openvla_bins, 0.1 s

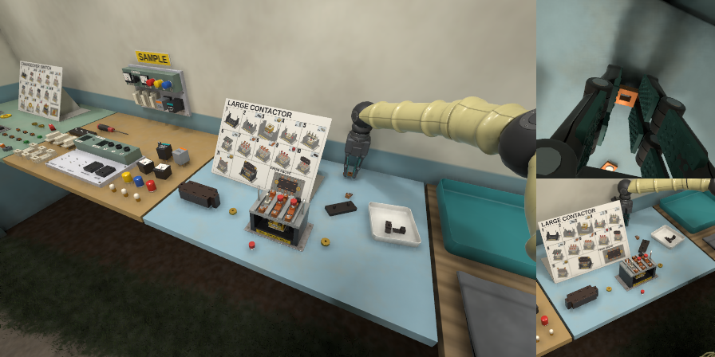R 326 -32 946, 0 79 61, 94 20 -27, 19. Base. Camera 579, 0 -80 -60

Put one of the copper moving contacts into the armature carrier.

128 117 120 127 128 128 26 128 128 128
